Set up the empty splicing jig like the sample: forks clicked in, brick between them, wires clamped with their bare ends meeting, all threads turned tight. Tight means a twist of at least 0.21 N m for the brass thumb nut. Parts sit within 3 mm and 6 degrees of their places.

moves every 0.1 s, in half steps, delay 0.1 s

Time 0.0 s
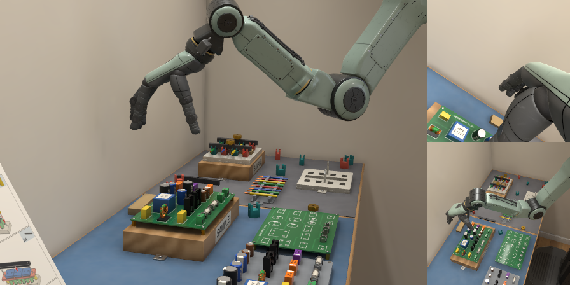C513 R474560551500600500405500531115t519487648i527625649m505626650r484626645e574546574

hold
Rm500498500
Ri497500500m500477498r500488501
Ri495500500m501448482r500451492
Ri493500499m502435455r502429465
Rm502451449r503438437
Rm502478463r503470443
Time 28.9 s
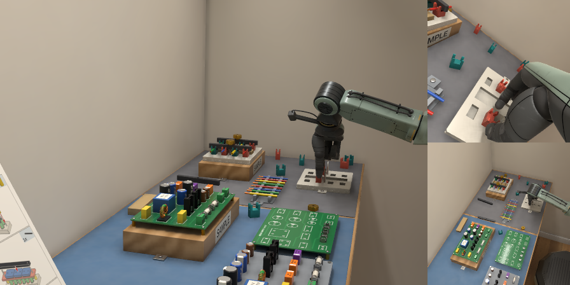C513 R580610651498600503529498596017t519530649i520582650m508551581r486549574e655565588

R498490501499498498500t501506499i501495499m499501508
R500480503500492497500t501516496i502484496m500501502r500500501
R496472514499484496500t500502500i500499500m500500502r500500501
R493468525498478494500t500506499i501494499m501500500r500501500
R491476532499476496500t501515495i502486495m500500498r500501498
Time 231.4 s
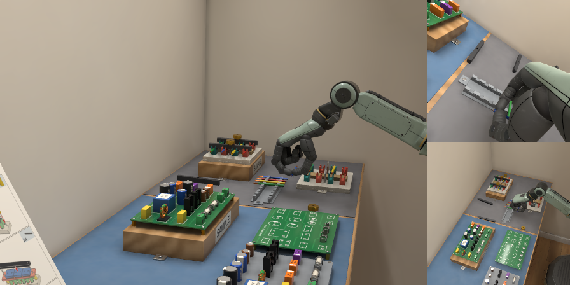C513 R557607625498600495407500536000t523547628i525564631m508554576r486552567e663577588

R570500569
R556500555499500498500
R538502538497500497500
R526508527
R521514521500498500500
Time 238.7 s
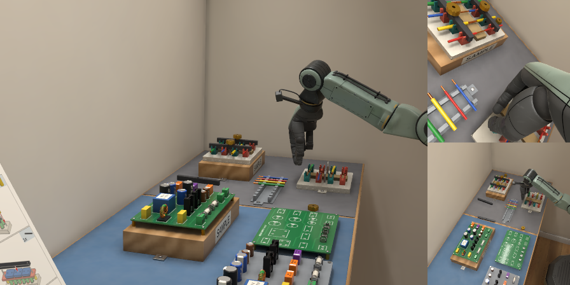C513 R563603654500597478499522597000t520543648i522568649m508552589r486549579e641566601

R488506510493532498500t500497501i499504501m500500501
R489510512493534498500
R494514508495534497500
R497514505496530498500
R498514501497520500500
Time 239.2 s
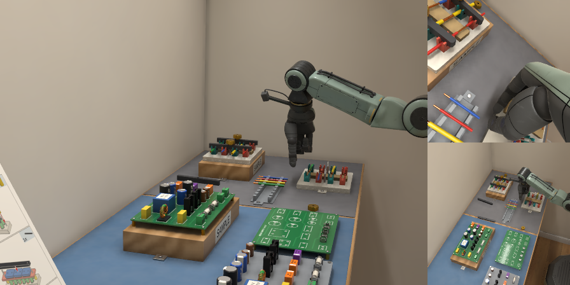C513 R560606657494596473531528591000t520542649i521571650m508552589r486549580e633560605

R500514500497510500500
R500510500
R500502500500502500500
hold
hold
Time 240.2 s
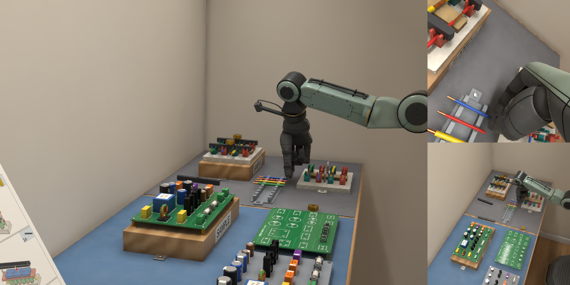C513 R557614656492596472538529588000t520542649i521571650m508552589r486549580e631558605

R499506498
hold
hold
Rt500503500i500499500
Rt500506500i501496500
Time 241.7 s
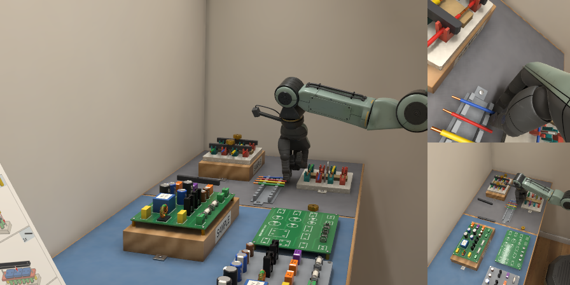C513 R556616655492596472538529588000t519549648i522566649m508553583r487549574e630558605

R500472503500488500500m500500496r500501497
R503468503503476500500
R509468508503468500500m500500497r500501497
R513468512502464499500m500501497r500501497
R519472518503464500500
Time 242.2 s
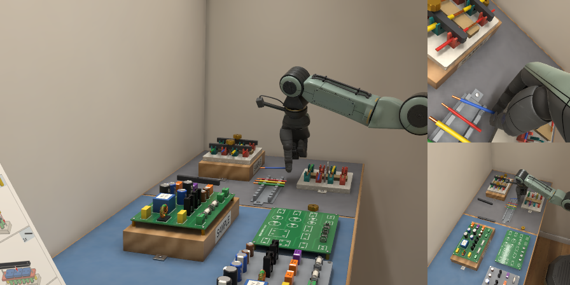C513 R558607657499596473517527595000t519549648i522566650m508553578r486550569e633560605

R524482522503464500500
R525490523503466500500m500500499r500501499
R522494523503470500500
R517496517501478502500
R516500512501482502500
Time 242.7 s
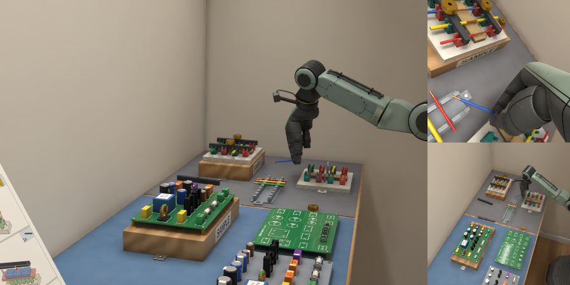C513 R565604663506597476488525596000t519549648i522566650m508554576r486551568e640564606

R519502516503478500500
R523500520503472500500
R528500523501466502500
R531500526501464502500
R529498528503464500500
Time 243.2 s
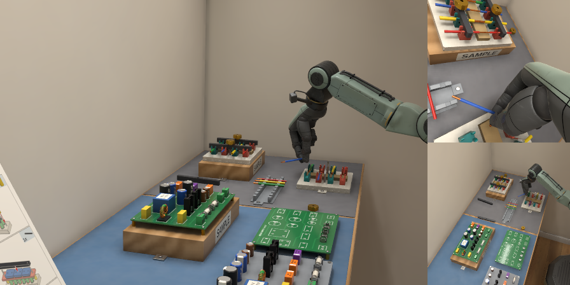C513 R571604669512597480461523589000t519549648i522566650m508554576r486551568e647567607

R529500525503464500500
R529500525503464503500
R531500526503464503500
R531500526501464502500t503513495i502488496
R529500525501466502500
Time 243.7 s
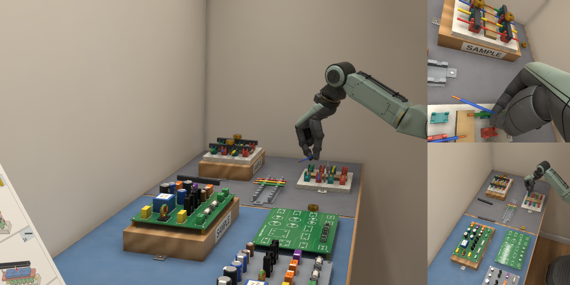C513 R579604675516598487435520573000t519549648i522566650m508554576r486551568e653569609

R526500520501470502500
R520500517501476502500
R516500512501482502500
R515502511500482503500
R515510511500478503500
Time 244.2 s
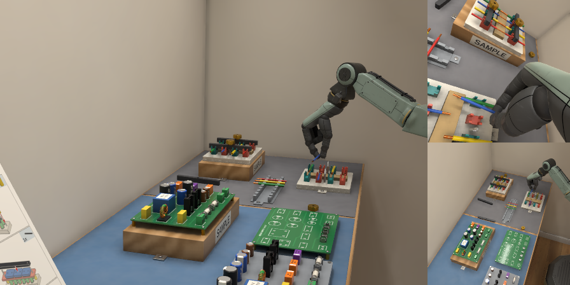C513 R585604681517598492419518555000t519549648i522567650m508554576r486551568e657570612

R513518512501476502500
R509520508500482500500
R503516503500490500500
R500510500
hold
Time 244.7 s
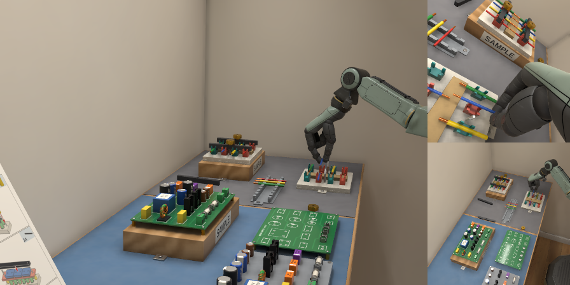C513 R588609683517598495411517542000t519549648i522567650m508554576r486551568e659570613

hold
hold
R504502499499500508500
R507504499497500515500
R509508498497500515500t502511496i502486495
R506512498497502515500
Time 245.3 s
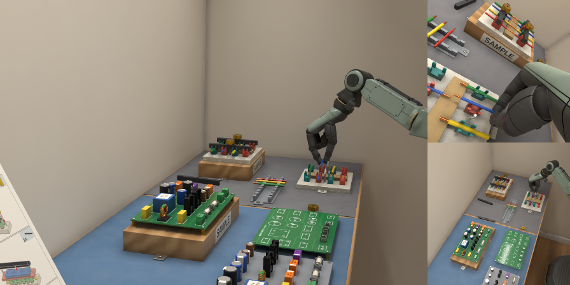C513 R588609683511599494410513541000t519549648i522567650m508554576r486551568e662571612

R503518500
R500518500
R500512500
hold
hold
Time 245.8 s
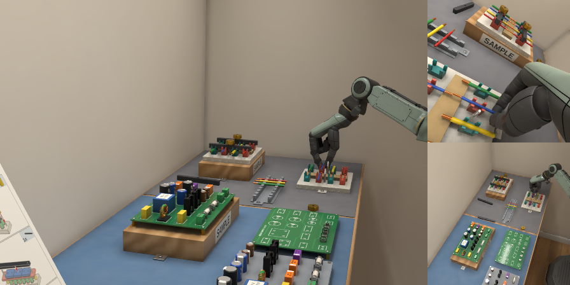C513 R589613683505600493410507542000t519548648i522566650m508554576r486551568e665573610

hold
Rt501506498i501493498
R499502498t500499500i500499500
Ri500501500
R500498500
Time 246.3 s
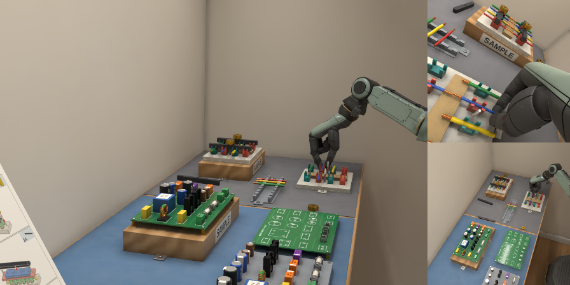C513 R589613682505600493410507542000t519547648i522567650m508554576r486551568e665573610

Rt500499500i500501500
R500494500
R500486500t500495500i499505500m500500501r500500501
R500476500t500493500i499507499m500500502r500498505
R500468500i499506500m500499508r500499506
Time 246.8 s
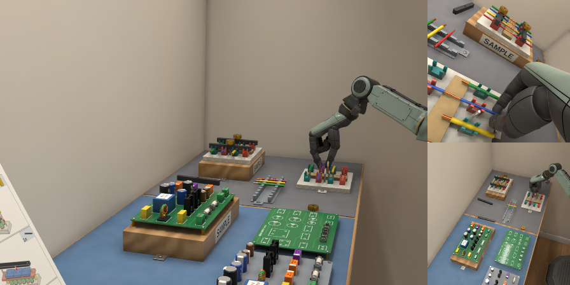C513 R589612682505600493410507542000t519545648i522569650m508554576r486551568e665573610

R500466500i500502500m500499506r500499506
R500478500m500497506r500499506
Rm500500506r500499505
Rm500500506r500499504
Rm500502504
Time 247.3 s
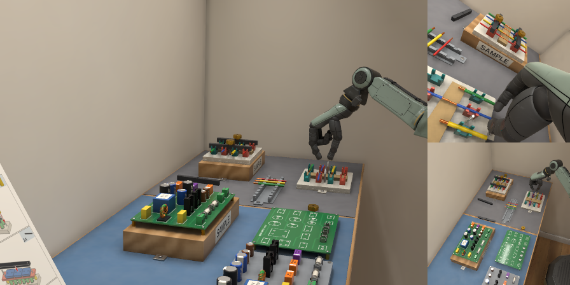C513 R589605682504600493410507542004t519539648i521574650m508551585r487549577e664572612

Rt501501500i500499500m500501503r500499502
R500494500500496500500
R499486498501492502500t501504499i500497499m499500500r500500499
R493480492504484502500t500500501i500499500m499500500r500501500
R490480485505476503500t500499500i500501500
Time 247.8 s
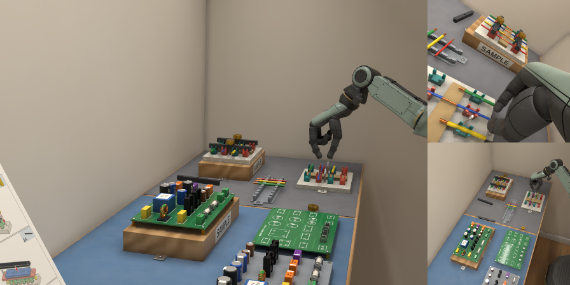C513 R588603682504600494408506538002t520541648i521572649m508553589r487548579e663571612

R486486483505476503500t500503499i500496499m500500499r500500499
R487494485503480503500t500501500i500500501m501500500r500499500
R486498483503480503500i500501500
R483500480504476505500t500504499i500497499m500500499r500500499
R479500476505470506500t499500500i500499500m500500501r500500501
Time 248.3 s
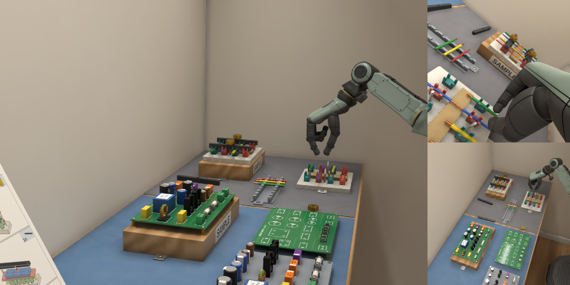C513 R584601678502600500401502517002t520542649i521572650m508553589r487548579e662571612

R476500473505466506500t500503499i500497499m499500500r500501500
R474500470505466506500t501506498i501494498m500500497r500500498
R474500470505464506500t501512496i502488496r500500496
R474500470504464507500t501510497m500500496
R474500470502464509500i501494498m500500496r500500497
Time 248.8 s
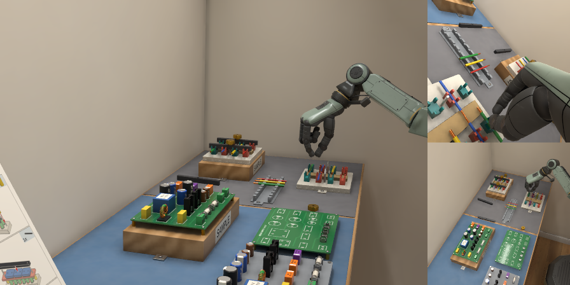C513 R578601671496600505401497488000t520548646i522564648m508553587r487549577e660570613

R475500471502464509500t500499501i500501501m500500496r500500497
R475500471502464509500t499493503i499507503m500499504r500500504
R474500470502464509500t499493502m500498505
R474500470502464509500
R474500473501464510500m500501502r500500502
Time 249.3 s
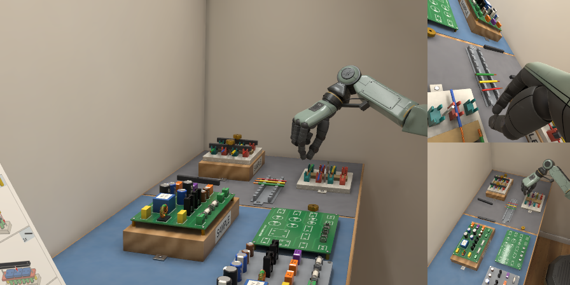C513 R569601662486599505413490451000t519543649i522570650m508551588r487548579e655567616

R475500474499464508500m500501502
R478500474499466508500
R479500479499470508500
R484500482498478507500
R487500485498482504500
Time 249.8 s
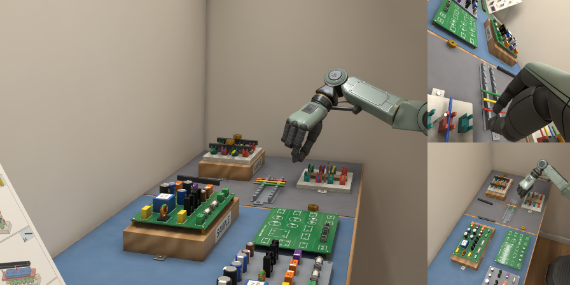C513 R563601655477597500432484428000t519542648i522570651m508552590r487548580e650564619

R486506483498478504500
R481510482498472507500
R484518485498470507500
R488524492498472507500
R496524495498480504500
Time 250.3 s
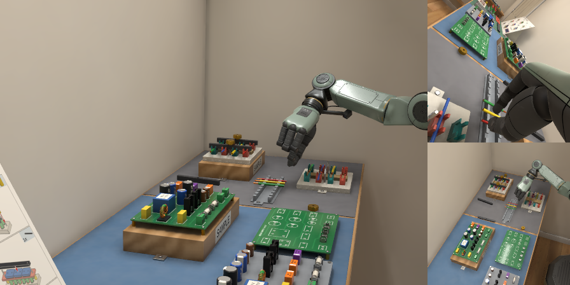C513 R558604650472596491455479413000t519542648i522570651m508552590r487548580e643557624

R500520497498490501500
R500510500
hold
hold
R493518498
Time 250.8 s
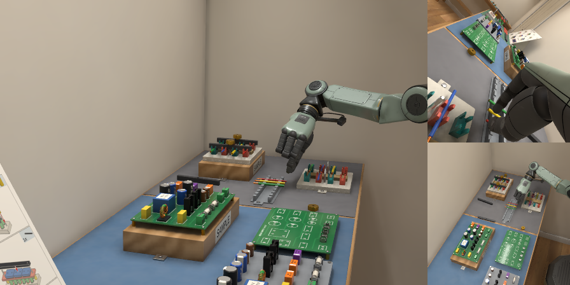C513 R558608650472595488461478410000t519542648i522570651m508552590r487548580e642556625

R486536496
R482540494
R483534496
R492520497
hold
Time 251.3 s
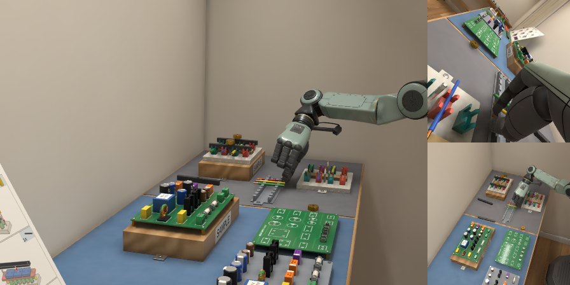C513 R554616649472595488461478411000t519542648i522570651m508552590r487548580e638553626

R500500500
hold
Rt500501500i500497500
Rt500504500i500494500
hold
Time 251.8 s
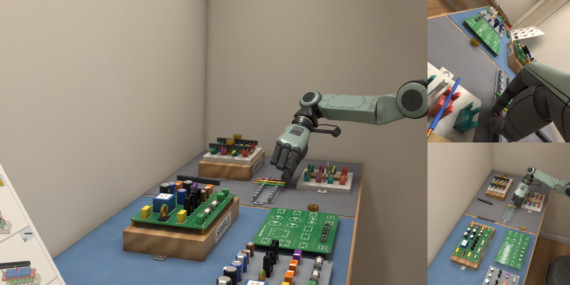C513 R554616649472595488461478411000t519543648i522568651m508552590r487548580e638553626

Rt500504500i501494499
Rt501500500i500497499
Rt500505498i501492497m500500498r500500499
Rt501511496i502488496m500499496r500500496
Rt501515495i502486495
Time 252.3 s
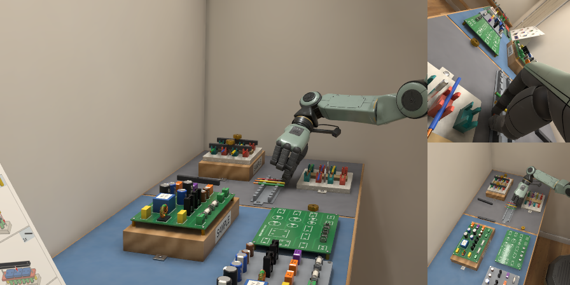C513 R554616649472595488461478411000t519545648i522564650m508552588r487548578e638553626

Rm500500496r500500496
R500498500m500500496r500500497
R500488500t502513496m500500496r500500497
R500478500500502500500m500500496r500501497
R502472499500512500500m500500496r500501497
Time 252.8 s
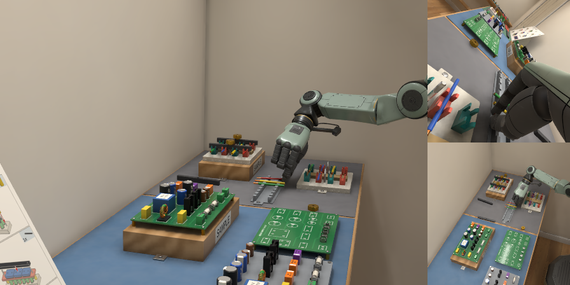C513 R554614649472595489461478411000t519546648i522564650m508552582r487548573e639554626

R506470498500524500500
R512468495500532500500m500500497r500501497
R515468493500534500500
R522472489500536500500m500501498r500501497
R529478488500536500500
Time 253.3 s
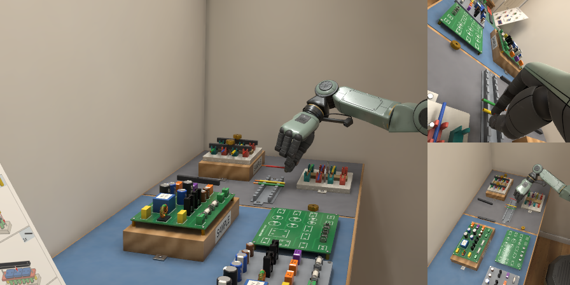C513 R558605648470595498437478426000t519546648i522564650m508552578r487550569e651566615

R534484487500536500500m500502498r500502499
R536490487500536500500
R532494488500532500500
R526498491500526500500
R522500492500522500500
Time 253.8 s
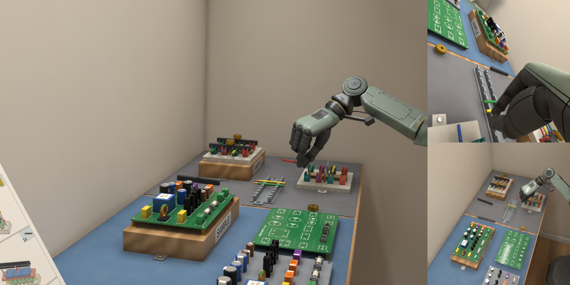C513 R566602645471595507418478447000t519546648i522564650m508554576r486552568e662574604

R520502493500522500500
R526502491500526500500
R535500488500532500500
R538500486500536500500
R538500486502538499500
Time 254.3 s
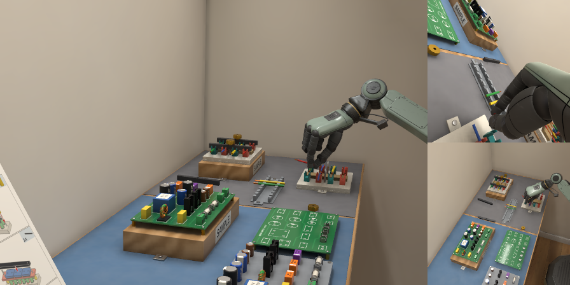C513 R575603642474596514406478474000t519546648i522564650m508554576r486552568e676580590

R536500487502538499500
R536500487500536500500
R536502487500534500500
R535502488502534499500
R526500491502528499500t503513495
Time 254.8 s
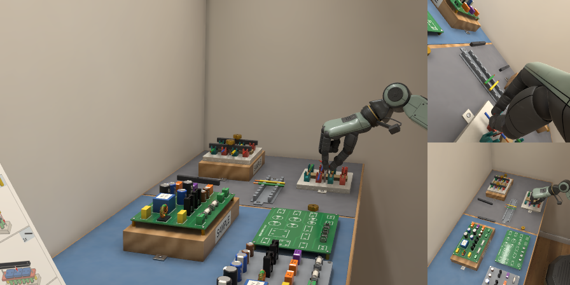C513 R585603639481596522403479508000t519546648i522564650m508554576r486552568e689581577

R518500493500520500500
R518504493500520500500
R523506493502524499500
R523514493502526499500
R518522493500528500500
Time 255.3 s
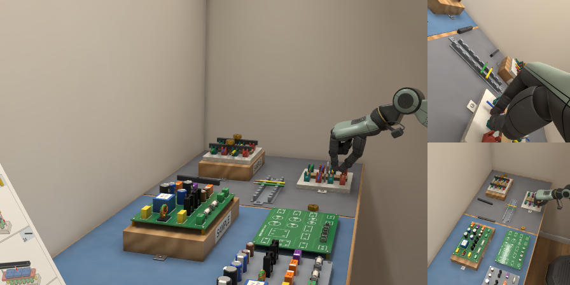C513 R591604638486596526406479527000t519547647i522564650m508554576r486552568e695581573

R509524495500524500500
R503520497500514500500
R500512500
hold
R500500500502500499500
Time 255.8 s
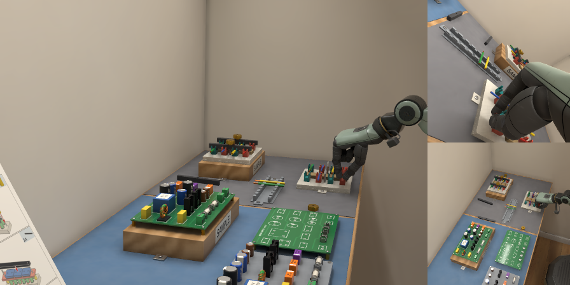C513 R593609637490596527411479541000t519547647i522564650m508554576r486552568e699581571

hold
R500500500500500500500
hold
R500502500502500496500
R497504500505498490500
R497508500505498488500
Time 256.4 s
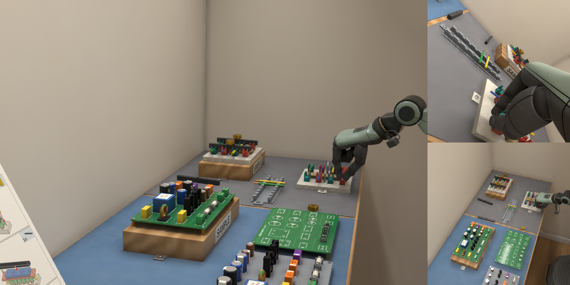C513 R593609637492596528411480541000t519547647i522564650m508554576r486552568e699581571

R497512500505498488500
R497516500
R500520500t504512496
R502514499502500499500
hold
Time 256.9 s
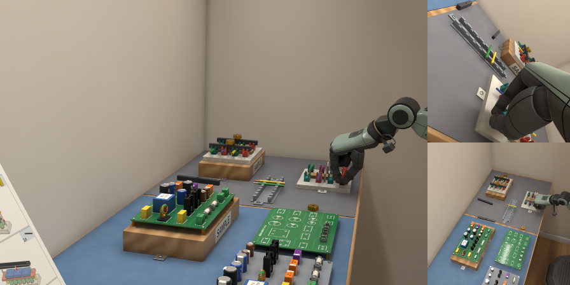C513 R593613637499595532409486539000t520547648i522564650m508554576r486552568e697581572

R500502500500500500500
hold
Rt503510497i502489496
Rt501504499i501495499
Rt500499500i500501500
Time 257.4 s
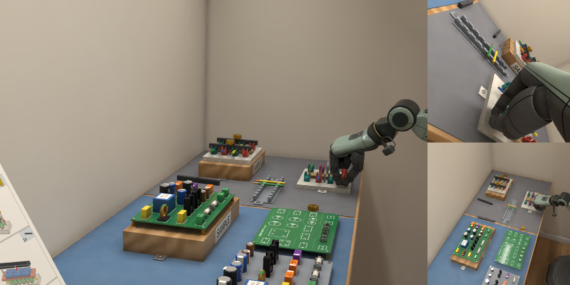C513 R593613637499595532409486539000t520547648i522564650m508554576r486552568e697581572

hold
hold
R500498500t501500500i500501500
R500496500t500498500i499502500
R500488500t500493500i499508499m500500502r500499502
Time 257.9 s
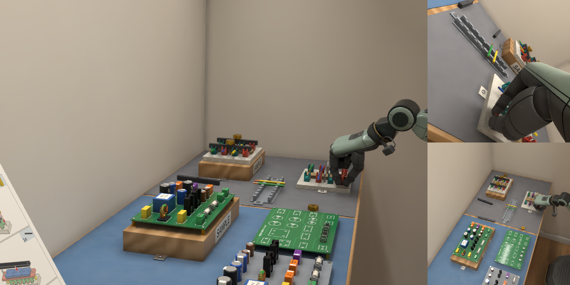C513 R593613637499595532409486539000t519545648i522566651m508554576r486552568e697581572

R500478500t500492500i499509499m500499506r500498506
R500468500t500494501i499507500m500497507r500499506
R500466500t500498501m500499508r500499507
R500476500t500501501m500501505r500499506
Rt500502500i500499500m500501505r500498505
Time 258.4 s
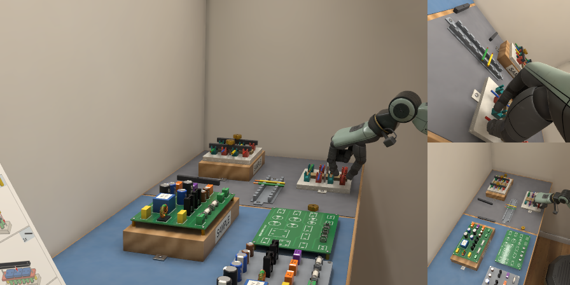C513 R593607637499595532409486539007t519537649i521575650m508552583r487550574e696581573

hold
hold
R498492501500498500500t500503500i500497500m500500502r500500501
R498486501500492500500t500503499i500497499
R493482501498482501500t501507498i501493498m500500499r500500498
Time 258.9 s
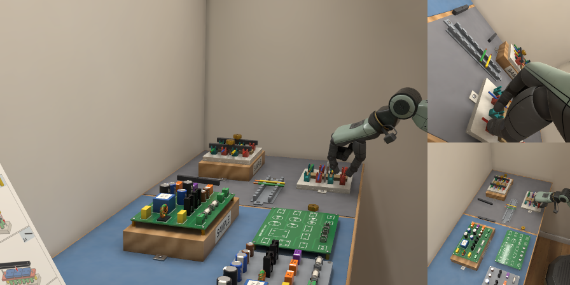C513 R593605637499595532409486538005t519539649i521573650m508553588r487548579e695581573

R489482502498474504500t500501500i500499500m500500501r500500501
R485486505500474503500t500503500i500497500m499500500r500500499
R483492504500478503500t500506498i501494498m500500497r500500497
R483498504498480501500t500499501i500501501m500500501r500500501
R484500503498480501500
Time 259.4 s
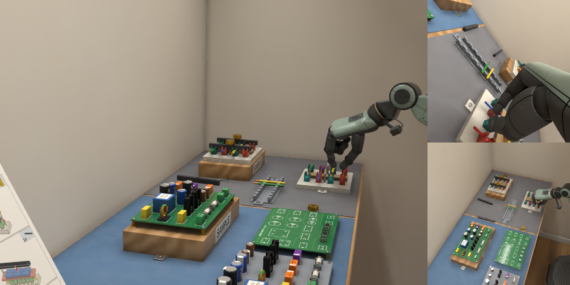C513 R589601638490595531403484519000t520545648i522567649m508553588r487549578e692581575

R479500503498476501500i499505502m500500502r500500503
R473500505498468504500m500500501
R470500508498464504500
R468500509497464503500
R468500509497464503500
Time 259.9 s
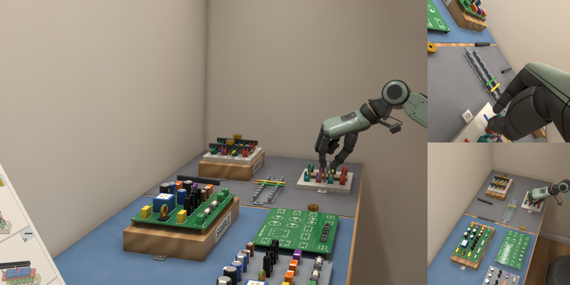C513 R582601639481595526402482492001t520542649i521570650m508552590r487548580e685581580

R468500509495464504500
R470500508495464504500
R470500508497464503500
R467500508496464501500
R468500509496464501500
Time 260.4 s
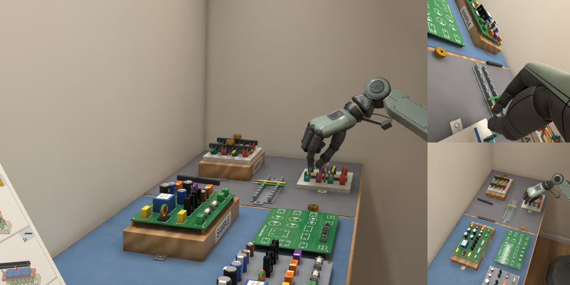C513 R573601641471595514411479460001t520542649i521570650m508552590r487548580e673579592

R468498509496464501500
R468498509496466501500
R471500506497470500500
R477500504498476501500
R481500506498480501500
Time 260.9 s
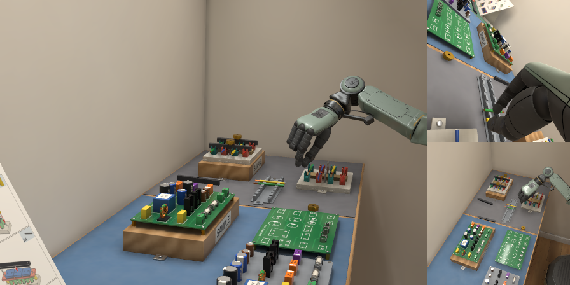C513 R563601642467595500431476432001t520542649i521570650m508552590r487548580e658571608

R483502504497480500500
R478506506497476500500
R474512507497470500500
R478518506497468500500
R485520505497472500500
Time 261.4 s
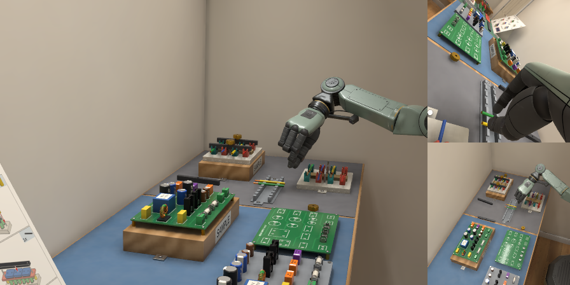C513 R557603643468594489450474418001t520542649i521570650m508552590r487548580e646562619

R494520502497482500500
R500516500500490500500
R503510500
hold
hold
